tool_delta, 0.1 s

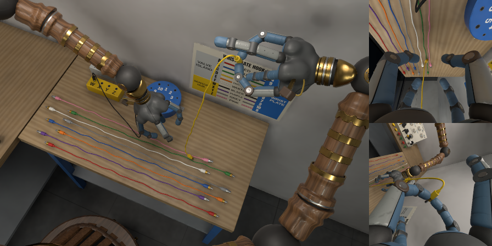R 149 594 469, -86 34 37, 23 -40 89, 7, tips 0 -13 161, 115 0 177, 0 14 161, -129 0 171. L -22 1091 532, 42 89 -18, -30 32 90, 80, tips 0 49 179, 50 0 179, 0 -50 179, -50 0 179. Base. Camera 1243, 4 89 45, 100 -5 0

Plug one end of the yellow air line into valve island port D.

R501500502500500500493t500507495m500487491r500500500 L500500500500500500501t500500500i500500500m500500500r500500500 B500500500
